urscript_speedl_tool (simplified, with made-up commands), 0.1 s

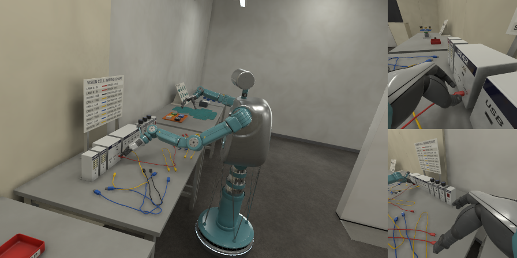R 25 462 2006, 9 74 -66, -99 0 -13, 96, tips 15 -12 123, 21 106 124, 4 106 125. L -338 632 1269, -66 74 9, 13 0 99, 12, tips 15 -27 124, 15 -66 125, 6 -43 72. Base. Camera 694, 5 31 95, 99 -14 0

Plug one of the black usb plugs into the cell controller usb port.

right: speedl(in_tool([0.000, 0.000, 0.000, 0.00, 0.00, 0.00]), a=5)
right: rq_move(0)
right: set_thumb([0.000, 0.000, 0.000])
right: set_index([0.000, 0.000, 0.000])
right: set_middle([0.000, 0.000, 0.000])
left: speedl(in_tool([-0.013, -0.012, -0.141, 0.00, 0.00, 0.00]), a=5)
left: rq_move(222)
left: set_thumb([0.000, 0.000, 0.000])
left: set_index([0.000, 0.000, 0.000])
left: set_middle([0.001, 0.001, 0.013])
set_base([0.000, 0.000, 0.00])
